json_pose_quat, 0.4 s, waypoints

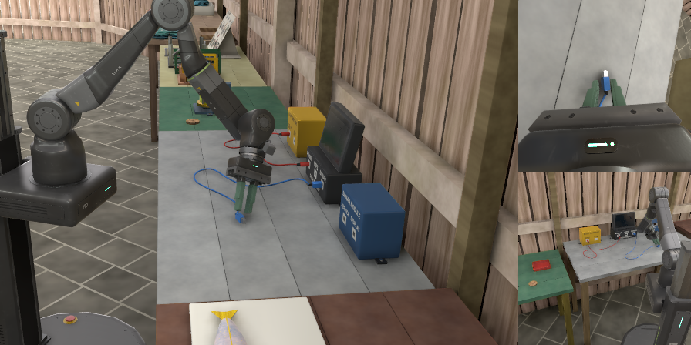R 604 -38 33, 1 -57 -82, -69 -60 40, 21. Base. Camera 970 -1398 679, -22 91 -36, 97 25 3
{"arm": {"position": [0.604, -0.038, 0.033], "rotation": [0.274, 0.888, -0.352, 0.116], "gripper": 0.021}, "base": [0.000, 0.000, 0.000]}

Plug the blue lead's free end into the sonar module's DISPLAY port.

{"arm": {"position": [0.604, -0.038, 0.025], "rotation": [0.276, 0.887, -0.351, 0.116], "gripper": 0.020}}
